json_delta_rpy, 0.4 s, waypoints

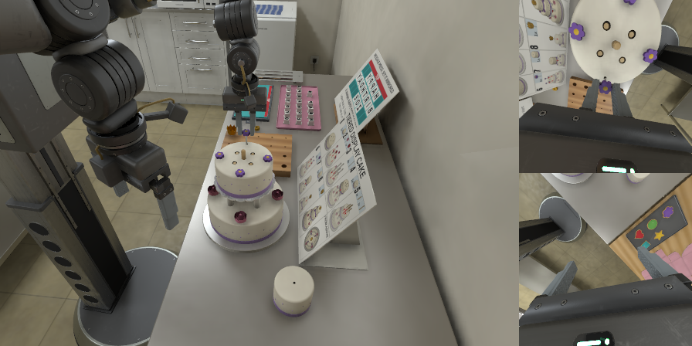R 431 -291 1213, 0 0 -100, 91 -42 0, 110. L 507 120 1091, 0 0 -100, -99 -12 0, 23. Base. Camera 671 -595 1579, -13 74 -66, 98 17 0

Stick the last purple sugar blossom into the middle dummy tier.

{"right": {"position": {"x": -0.1, "y": 0.4, "z": 0.1}}, "left": {"position": {"x": 0.0, "y": 0.2, "z": -29.3}, "rotation": {"roll": 0.0, "pitch": -0.1, "yaw": 0.0}, "grip": 0.19}, "base": {"forward": 0.1, "left": 0.0, "turn_left": 0.0}}
